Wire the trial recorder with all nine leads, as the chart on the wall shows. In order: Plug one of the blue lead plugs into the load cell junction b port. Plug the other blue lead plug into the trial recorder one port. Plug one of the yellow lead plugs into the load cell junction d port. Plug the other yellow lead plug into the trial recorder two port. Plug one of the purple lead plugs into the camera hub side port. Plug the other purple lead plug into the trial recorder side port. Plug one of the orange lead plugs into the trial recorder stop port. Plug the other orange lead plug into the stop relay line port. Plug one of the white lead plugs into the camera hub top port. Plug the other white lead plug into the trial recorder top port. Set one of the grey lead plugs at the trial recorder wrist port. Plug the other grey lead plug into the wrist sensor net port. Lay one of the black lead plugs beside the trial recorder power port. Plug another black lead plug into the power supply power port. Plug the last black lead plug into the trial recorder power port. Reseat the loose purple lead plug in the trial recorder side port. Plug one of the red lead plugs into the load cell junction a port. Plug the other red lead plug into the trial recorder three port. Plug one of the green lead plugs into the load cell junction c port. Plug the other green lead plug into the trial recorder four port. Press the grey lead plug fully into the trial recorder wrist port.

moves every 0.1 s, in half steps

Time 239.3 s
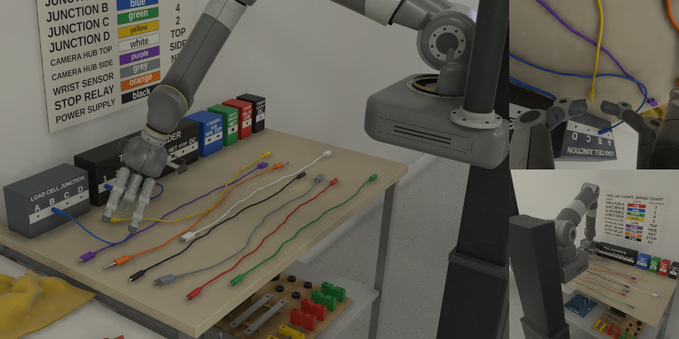C523 R425677606459591491509495401020t500477657i530624657m500520660r470624657e512534615

hold
hold
hold
R496512501
R492528499
R492542499
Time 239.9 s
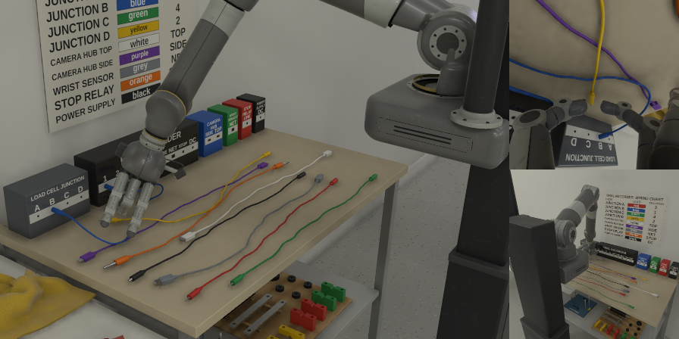C523 R424681606459591491509495401020t500477657i530624657m500520660r470624657e511537615

R494546500
R498536501
R500522500
R500510500t500500501
hold
Rt500500501
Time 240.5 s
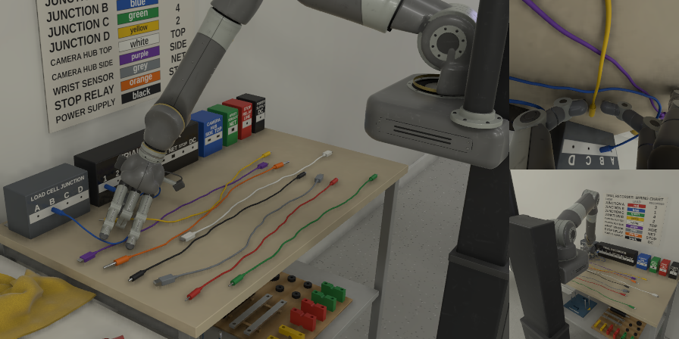C523 R423687606458591492509495401019t500478657i530625657m500520660r470624657e508544615

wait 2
Rt500505500m500495500
hold
Rm500495500
Rt500503500m500495500
Rt500503501m500495500
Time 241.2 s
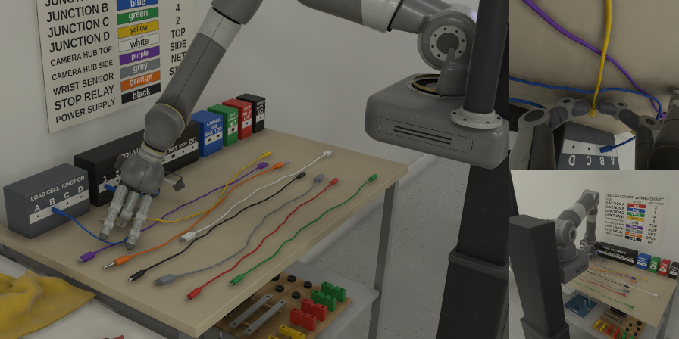C523 R424688606458591491509495401008t500482657i530625656m500514660r470624657e508544615

Rm500495500
Rt500503500m500495500
Rt500504500m500495500
Rt500504500m500495500
Rt500499500m500499500
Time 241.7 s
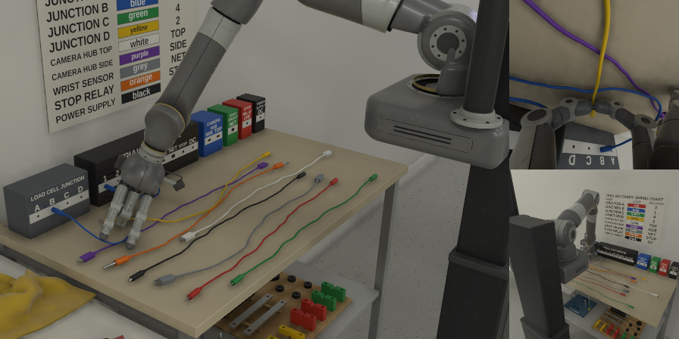C523 R424687606458591491509495401000t500486658i530625656m500509661r470624657e508544615

Rt500502499i500498502m500496498r500499501
Rt500504498i500493506m500492496r500494505
Rm500492495r500493506
R500498500i500493506r500492506
R500494500i500492506r500492506
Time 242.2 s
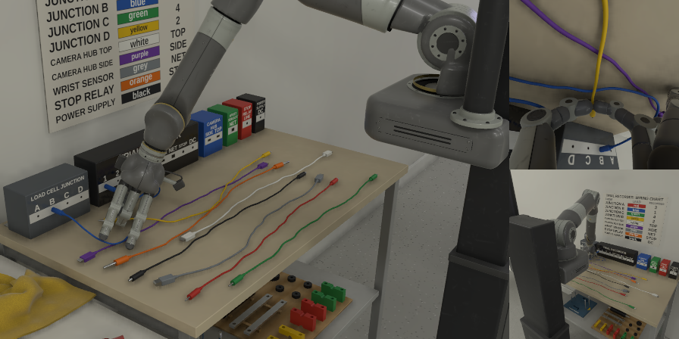C523 R424687606459591491509494401000t500485658i530622659m500509661r470618662e509543616

R498492501i500492506r500492506
R501486502i500492506r500492505
R501480502i500492506r500492505
R500476500i500492505r500492505
R499476498t500504498i500492505m500494497r500492505
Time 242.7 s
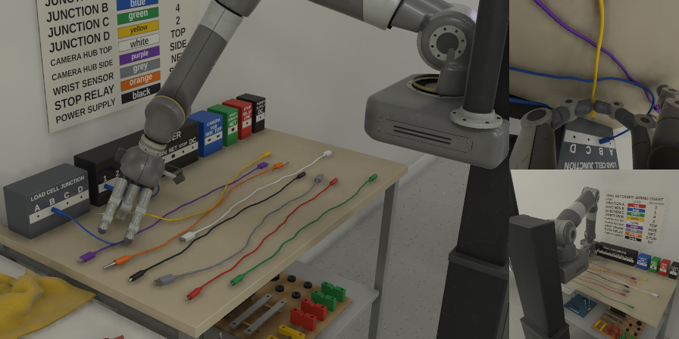C523 R424683606458591491509495401000t500485658i530611667m500509661r470606670e510540615

R500482500t500502499i500492505m500496498
R500490500i500496503r500501500
Ri500500501r500505497
Ri500503498r500506496
hold
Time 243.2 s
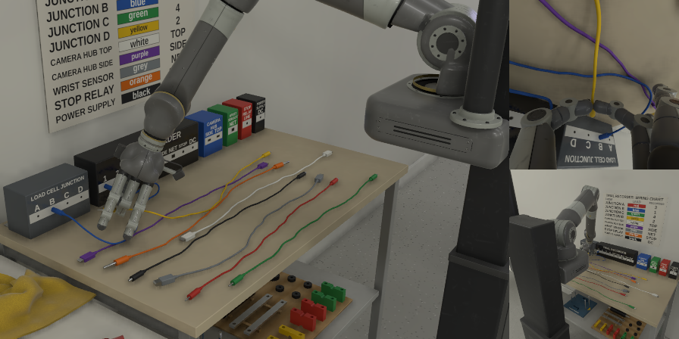C523 R424680606458591491509495401000t500485658i530606671m500509661r470605671e510538615

Ri500503498r500504498
hold
hold
R500484500500504500500t500504498i500498501m500493496r500499500
R502468496500510500500t500505497i500496503r500497502
R502458487496528498500i500494504m500492495r500495503
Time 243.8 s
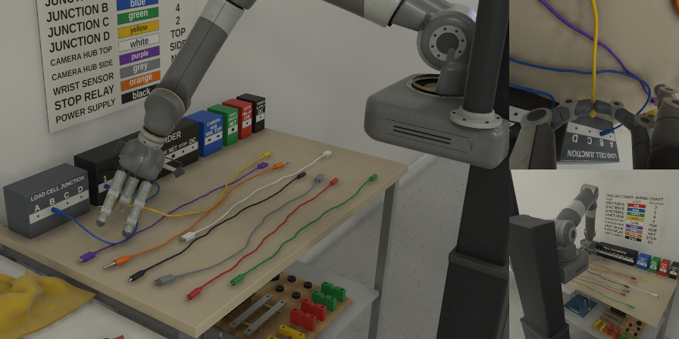C523 R424677606458591493506495400000t500485658i530608670m500509661r470608669e511534613

R501458480493544498500i500494503r500492504
R496466477490552498500t500506497i500497502m500490494r500494503
R492480478490554498500t500507496i500497501m500489493r500494503
R487496485492556499500t500508495i500496502m500487492r500494503
R475508490493554501500t500509495i500497501m500486491e485522397
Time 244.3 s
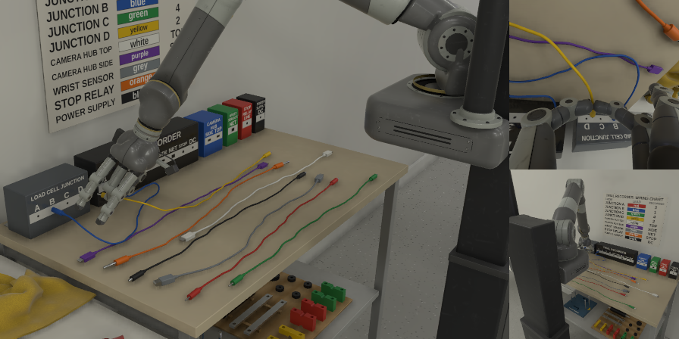C523 R423670601458591503464486408000t500485658i530601674m500509661r470600674e509528591

R463520503494540500500t500510494i500496501m500484490r500496502e480544425
R452528515497524500500i500497501
R462526520i500496502
R476516515501502502500
R491506508t500508495m500486492r500499500
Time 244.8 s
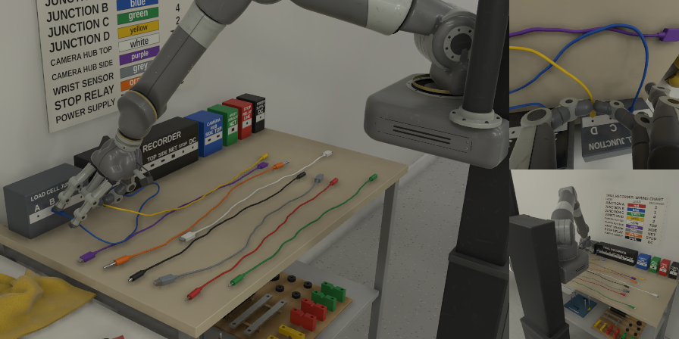C523 R413676604460591510441483421000t500485658i530595676m500509661r470595676e505539581

Rt500506497i500498501m500490495
Rt500505497i500499500m500492495
hold
hold
hold
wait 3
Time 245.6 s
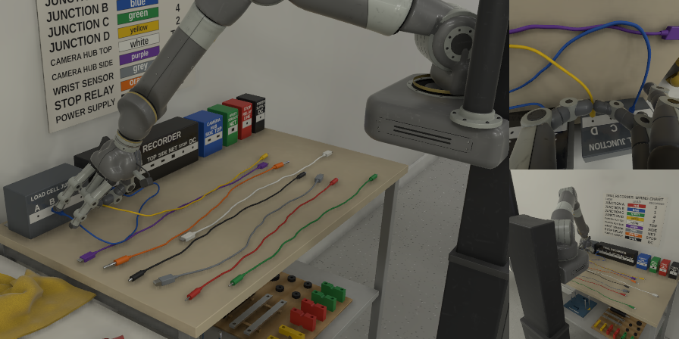C523 R413676604460591511441483421000t500485658i530594676m500508661r470594676e505540581

R494498502
R490498506499500498500
R488498508
R489500509497500500500
R492498507
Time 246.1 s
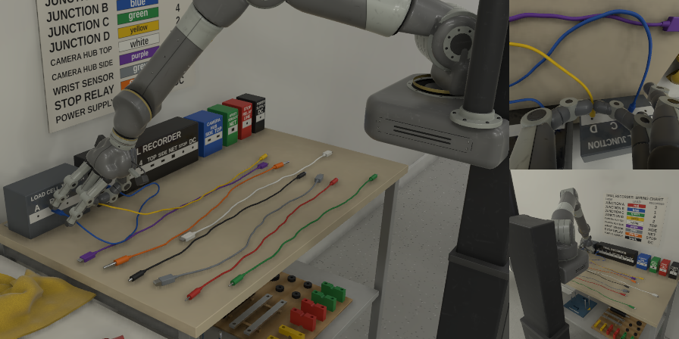C523 R410676606460591509441482421000t500485658i530594676m500508661r470594676e504541583

R495500504
R496500501
R495500504
R494500505
R494500505
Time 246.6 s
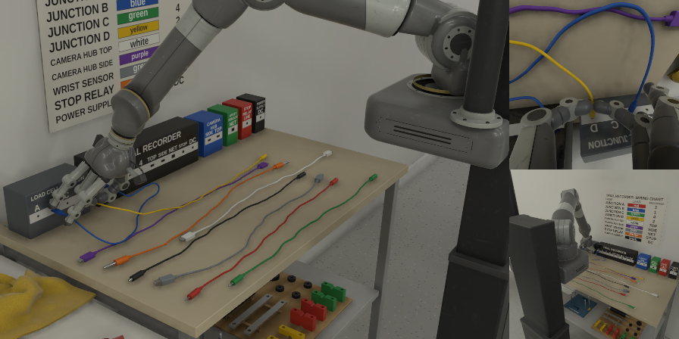C523 R409676606460591509441482421000t500485658i530594676m500508661r470594676e504543584

R494498505t500506497i500501500m500491495
R492498507500498500500t500507496m500489494r500501500
R491500508500492500500t500508496m500488493
R489500509501488502500t500509495m500487492
Rm500485491
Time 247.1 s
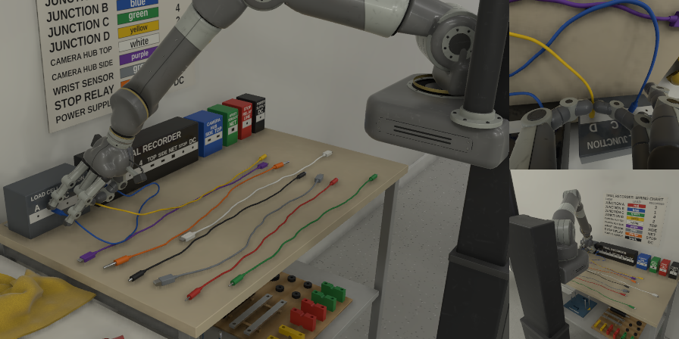C523 R408677607460591507445483418000t500485658i530595676m500509661r470595676e503543586

Rt500510494m500484490
hold
hold
R491496508500498500500t500514491i500501499m500478484r500501499
R487496509500496500500t500516489m500475481
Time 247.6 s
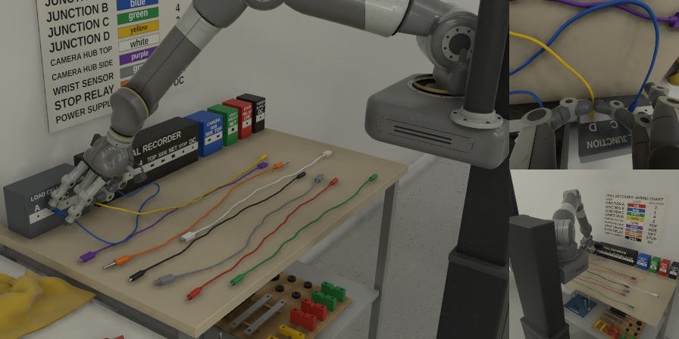C523 R408676607460592507446483418000t500486658i530595676m500509661r470595676e503543587

R485496510501494502500t500517489m500474481r500500499
R484496512i500499500r500499500
R482494513
R482496513
R481496511
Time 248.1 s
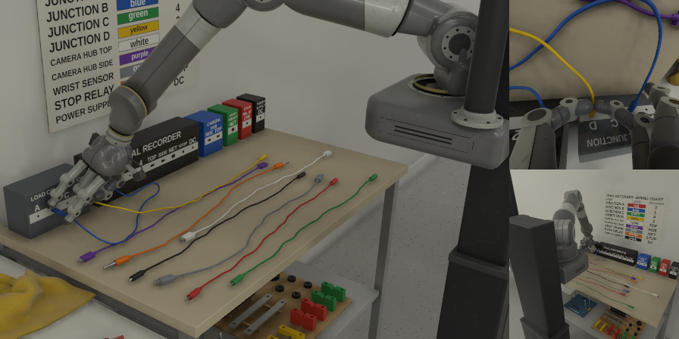C523 R407676608460592506447483417000t500486658i530594676m500509661r470595676e503544589

R478496514
hold
hold
R476494515
R475494517
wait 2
R487496506
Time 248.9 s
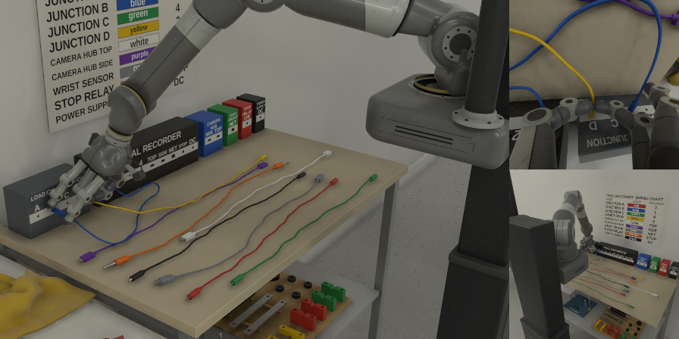C523 R407676608461592506447483417000t500486658i530594676m500509661r470595676e503545589

R499498498
R502498496
hold
hold
hold
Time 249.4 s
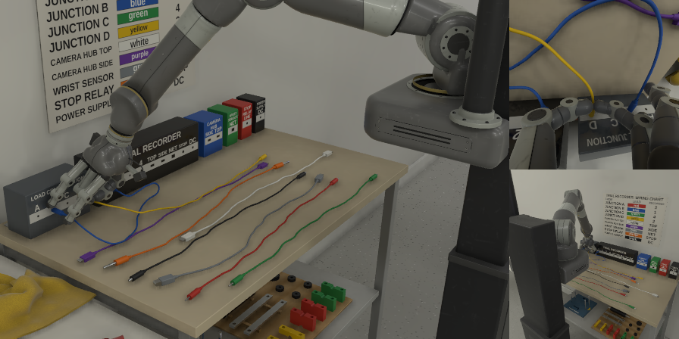C523 R407676608460591506448483417000t500486659i530594676m500509662r470595676e503543589

hold
hold
hold
R499500498t500515490i500503499m500476482r500503499
R497500500t500508494i500512494m500488490r500512494
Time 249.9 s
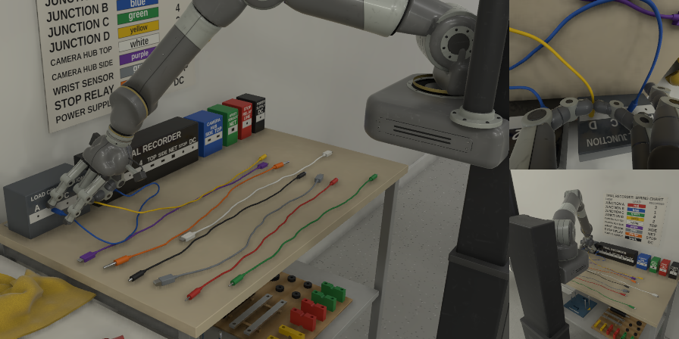C523 R407676608460591506448483417000t500486659i530596675m500508662r470596675e504543589

Rt500498499i500522488m500503497r500522488
Rt500495500i500521487m500508499r500521487
Rt500495500i500516489m500510499r500516489
Rt500495500i500511491m500508501r500510491
Rt500496500m500503500
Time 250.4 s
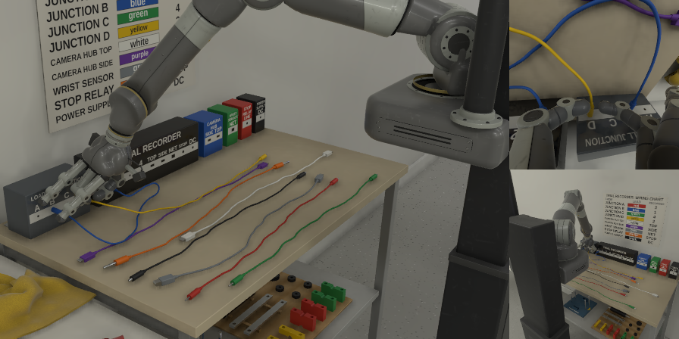C523 R406676608459591506448483416013t500481658i530622659m500518660r470622659e504543589

hold
Rt500499500
Rt500501500
R504492499
R513482497
R531470502500506500500t500497500m500503500
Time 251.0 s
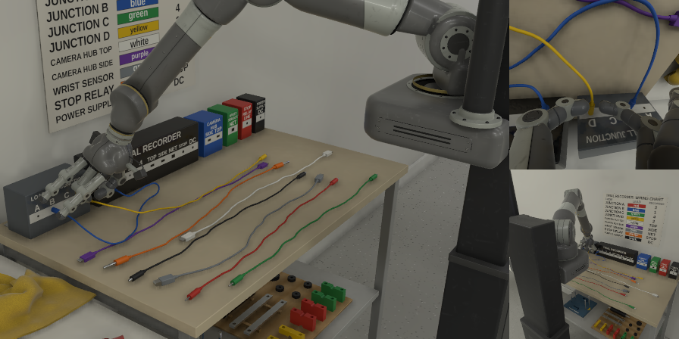C523 R408674608459591506448483416014t500480658i530624657m500518660r470624657e504541589

R556464513502516499500t500497500
R575468528502524499500
R583478547502530499500
R583488563503534497500
R580492568505536496500
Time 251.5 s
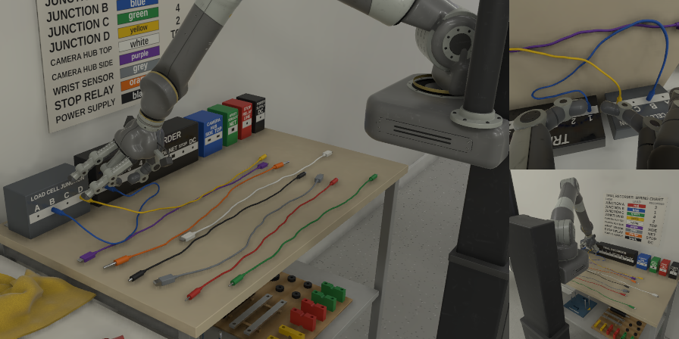C523 R427667617462591516430484430020t500477658i530624657m500520660r470624657e510526585

R580496568505534496500
R579498569503532497500
R578500575503532497500
R578500575502534496500
R576502572502532496500
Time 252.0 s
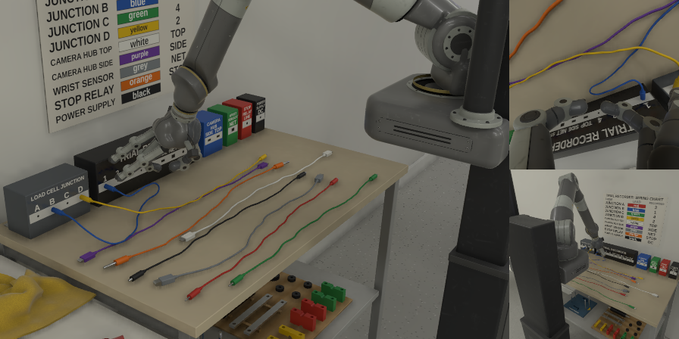C523 R449666637471591529412486455020t500477658i530624657m500520660r470624657e513521584

R574502573505532496500
R574504576505532496500
R573506575502530496500
R573506575502530496500e495512512
R574506576503532497500e492516509
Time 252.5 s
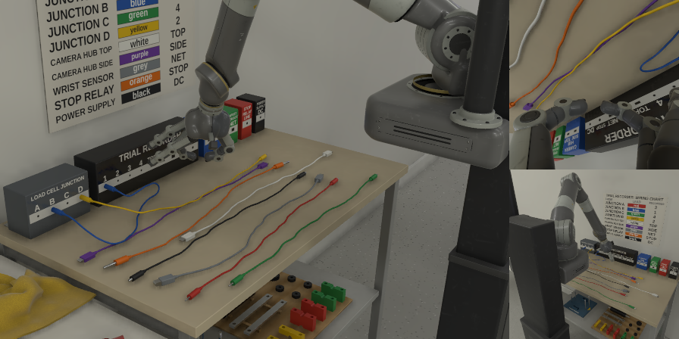C523 R469668658484591537402490483020t500477658i530624657m500520660r470624657e512522588

R571506576503532497500
R572508578502530496500
R571510576502530496500
R571510579502532496500
R568512579502532496500
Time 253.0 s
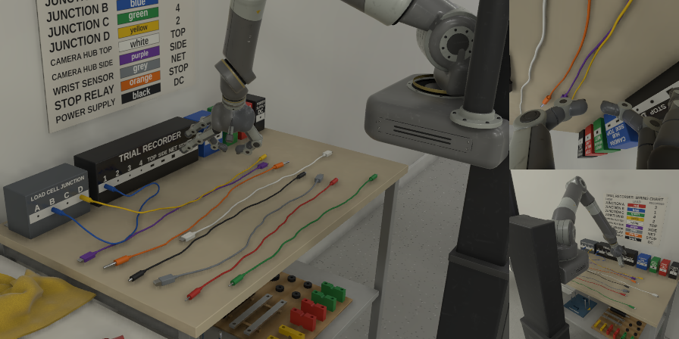C523 R487670677497591541401492509020t500477658i530624657m500520660r470624657e510527596

R565514578500532497500
R564518577500530497500
R558520574500528497500e486552533
R544520560500522497500e488550526
R524520540502512499500e495534525
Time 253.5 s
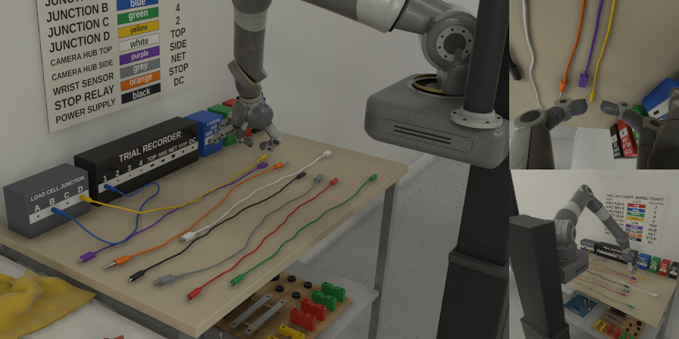C523 R505675700512591540408495539020t500477658i530624657m500520660r470624657e507539606

R511514522502504499500e497520515
R504506507e499508508
R500502500500500500500
hold
hold
hold
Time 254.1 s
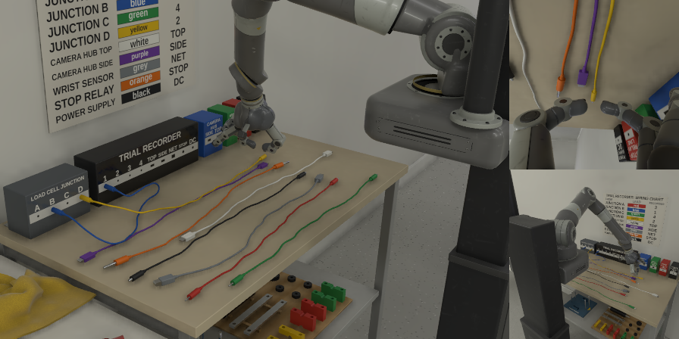C523 R506677703513591540409495541020t500477658i530624657m500520660r470624657e507542608

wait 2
R504506507
R506514516500502500500
R508524528501504502500
R510530533501504502500
R508536525
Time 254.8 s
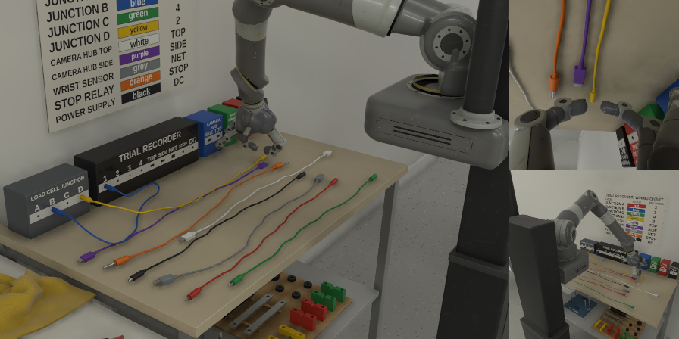C523 R508682708514591540410495543020t500477658i530624657m500520660r470624657e507547613

R505534515500502500500
R501526504
R499514498
R496506490
R493504482
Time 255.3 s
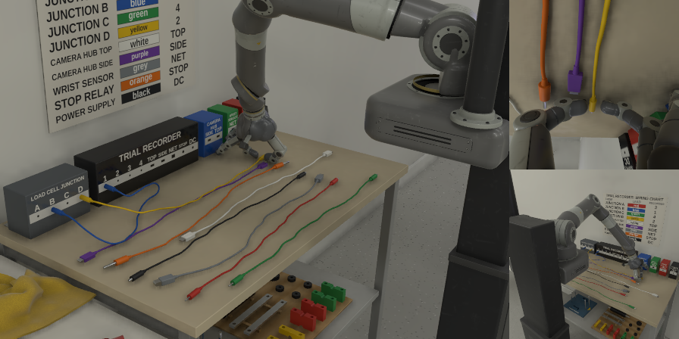C523 R508687710514591540410495544020t500478657i530625657m500520660r470624657e507552615

R489504478
R487504479
R491504487t500499501
R498504494
Rt500499502
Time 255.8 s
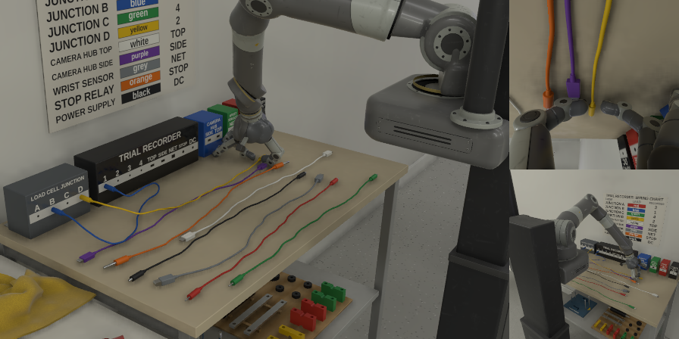C523 R506687706514590540410495544019t500478657i530625656m500520660r470624657e506552612

hold
hold
R498504494t500498502
R496504493t500503501m500496500
Rt500504501m500495500
R498506494t500504500m500495500
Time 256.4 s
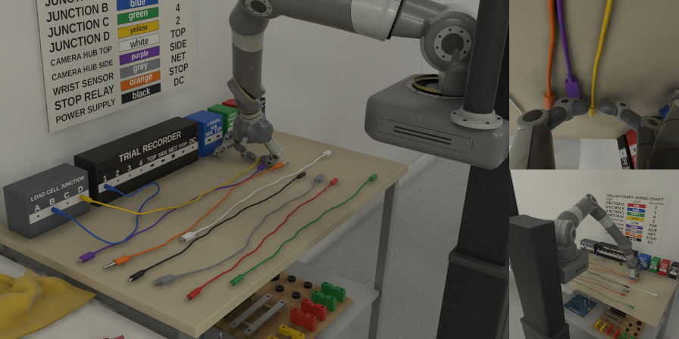C523 R506687705514591540410495544013t500481658i530625656m500517660r470624657e505551612

Rt500504500m500495500
Rm500495500
R499504498t500503501m500495500
Rt500503501m500495500
Rt500503501m500495500
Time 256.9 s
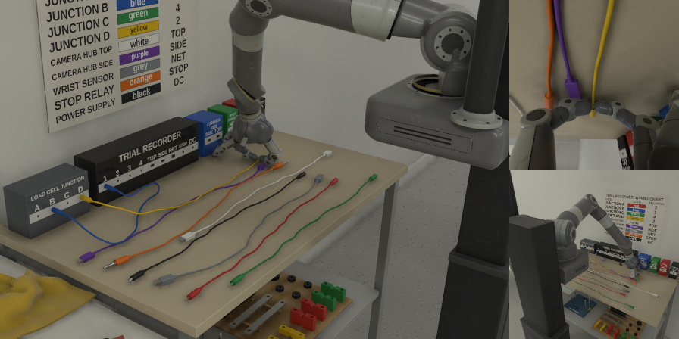C523 R506687705514591540410495544002t500485658i530625656m500510660r470624657e505551611

Rt500504500m500496500
Rt500501500m500499500
Rt500500499i500498502m500497497r500499501
Rt500502498i500494505m500494496r500497503
Rt500503498i500493506m500493495r500494505
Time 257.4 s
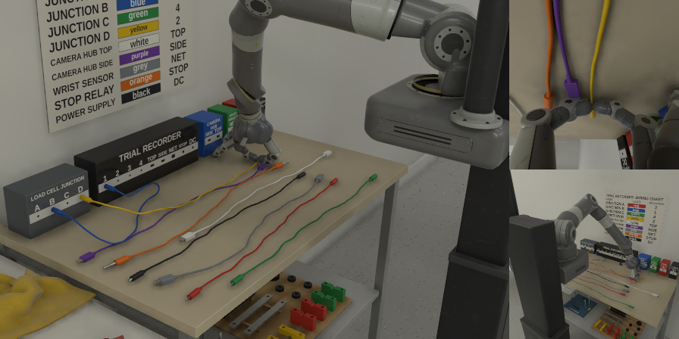C523 R506687705514591540410494544001t500485657i530624657m500509660r470623658e505551611

R500500497i500493506m500493496r500492506
R502496499i500492506r500492506
R502492499i500492506r500492506
R502488499i500492506r500492505
R502484499i500492506r500492505
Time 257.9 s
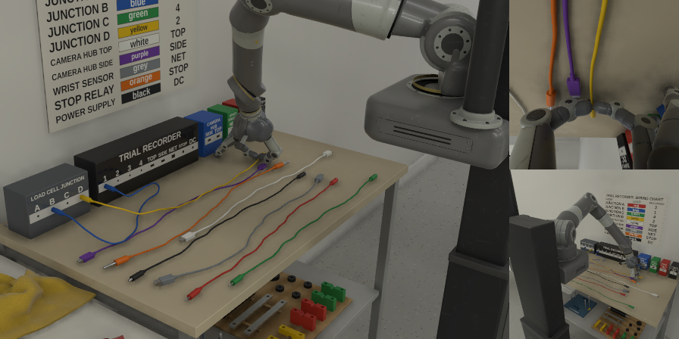C523 R506685704514591540410495544000t500485657i530616664m500509660r470610667e506550611

R500478500i500492505m500494497r500492505
R498476501t500502499i500492505m500496498
R500478500i500493504
R501486502i500497503r500500501
Ri500499501r500503499
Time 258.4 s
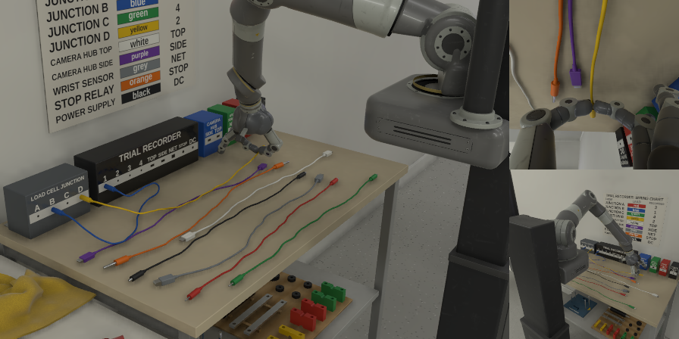C523 R506680704514591540410495544000t500485657i530607670m500509660r470605671e506546610

Ri500501500r500504498
hold
Ri500502499
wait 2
R496488493501496502500t500503499i500499500m500494497r500499500
R488476484501492502500i500495503m500493496r500494503
R472468461500478503500t500504498i500493504r500492504
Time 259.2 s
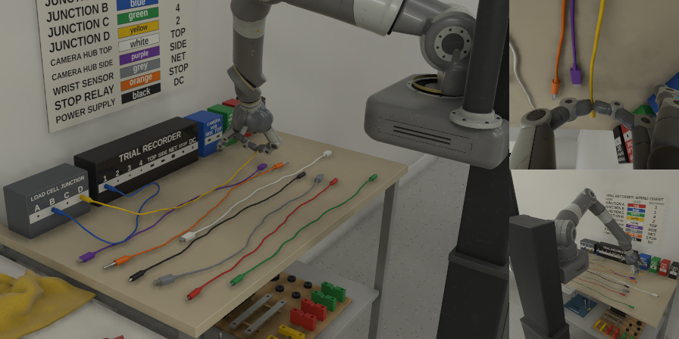C523 R504678703512590541409494541000t500485658i530607670m500509660r470606670e507542608

R456470440498462504500i500492505r500492504
R444474426498456504500i500493504m500492496r500493504
R442480421497456503500t500506497m500491495r500495503
R438484419495456504500i500497501m500490494r500496502
R435488419497458505500t500508496m500488493
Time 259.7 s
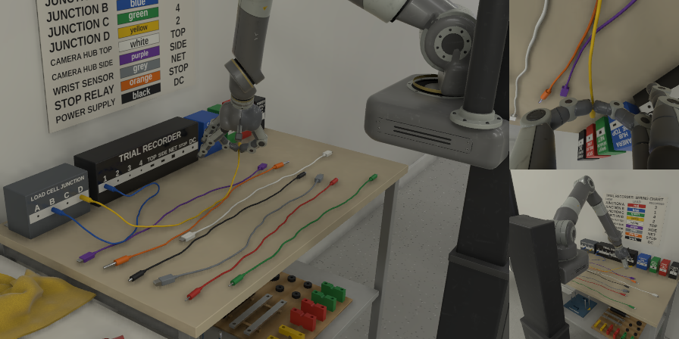C523 R489671683493591540400491502000t500485658i530598675m500508660r470596675e514524607

R436492420497460505500t500509495i500498501m500487492
R435494419495458504500i500498501m500485491
R435496422494458502500t500509495
R433498423494460502500
R430500423495462504500
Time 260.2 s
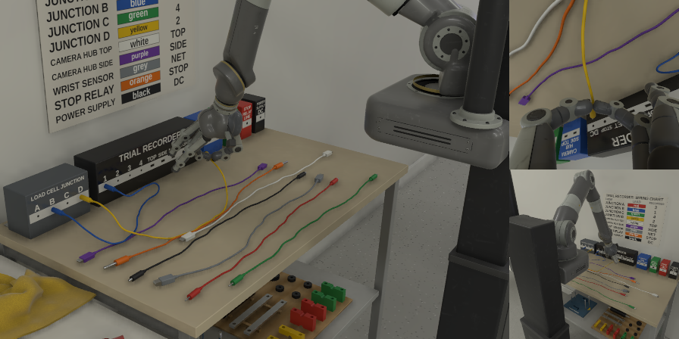C523 R471670661476592531407488464000t500485658i530595676m500508660r470595676e518518608

R430500423495462504500
R430502425494462502500
R429504430496462501500
R427506431496464501500
R424508431494466502500
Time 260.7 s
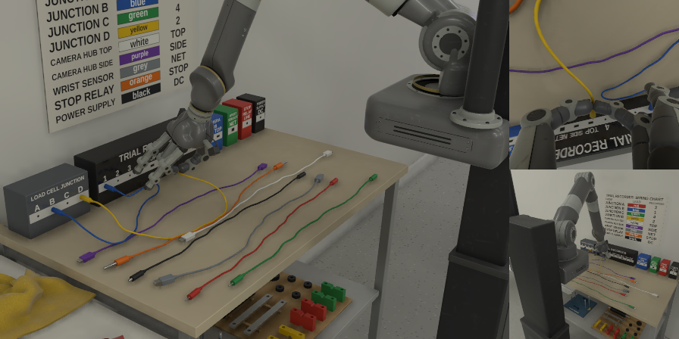C523 R451671640466593517426485434000t500485658i530595676m500508661r470595676e517520608

R426512439494470502500
R428514451496476501500
R436516466498486501500
R446516480e477534480
R462512496e483528486
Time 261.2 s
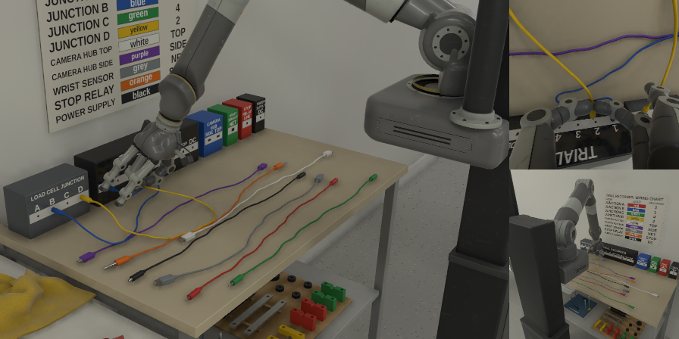C523 R434674628464593509439483422000t500485658i530595676m500508660r470595676e511529607

R477508504t500507496i500499500m500489494r500499501e490520498
R491506505m500490495e495512504
R497502503t500505497i500499500m500492496e500504503
Re500500503
hold
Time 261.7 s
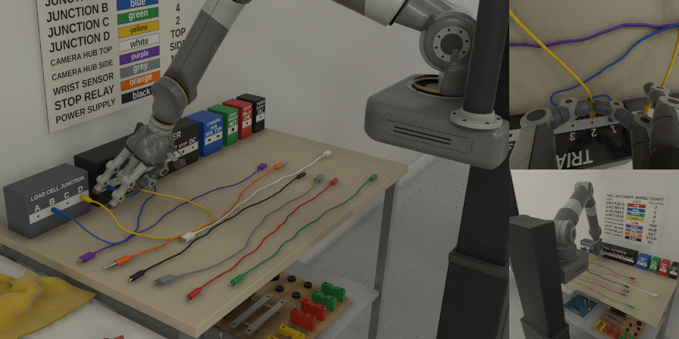C523 R430676628463593508439483423000t500485658i530594676m500508661r470594677e510532606

hold
hold
hold
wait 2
R495498504499498498500
R489498509
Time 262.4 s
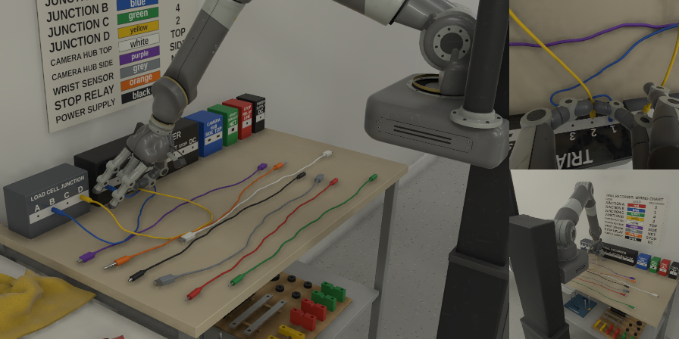C523 R429676628464593508439483422000t500485658i530594676m500508661r470594677e510532607

R489500512
R489500509499498498500
R492500507
R494498505
R495500504
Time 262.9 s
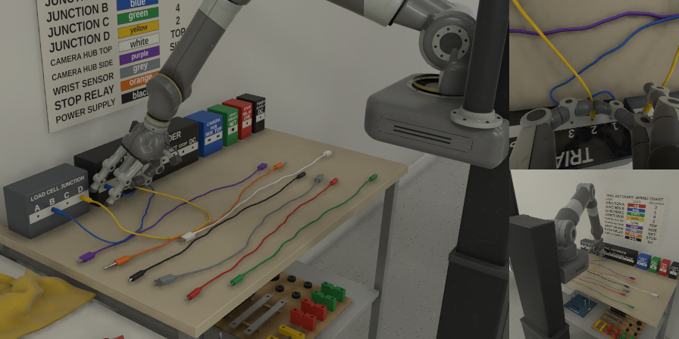C523 R427676630464593507440483422000t500485658i530594676m500508661r470594677e510534609

R495502504
R495502504
R494498505
R492498507498498501500t500506497i500501500m500491495
R492498507498494501500t500507497m500490494r500501499
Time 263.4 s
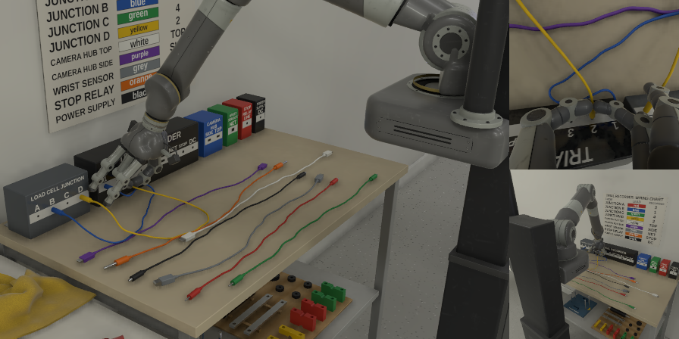C523 R426676631464593507440483422000t500485658i530594676m500508661r470594677e510535610

R492500509501490502500t500508496m500489493
R491500508501488502500m500487492
Rt500509495m500486491
Rt500510494m500484490
hold
